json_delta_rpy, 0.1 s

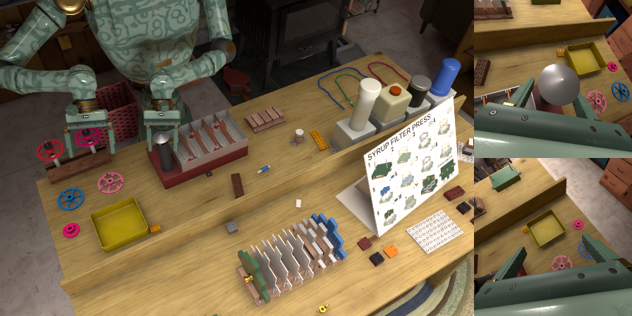R 441 -366 236, 59 -24 -77, -35 -94 2, 110. L 468 -160 165, 60 -33 -73, -47 -88 1, 71. Base. Camera 1328 -373 1185, -54 31 -78, 48 87 1

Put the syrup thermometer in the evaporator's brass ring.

{"left": {"position": {"x": -7.2, "y": 3.8, "z": 3.2}}}
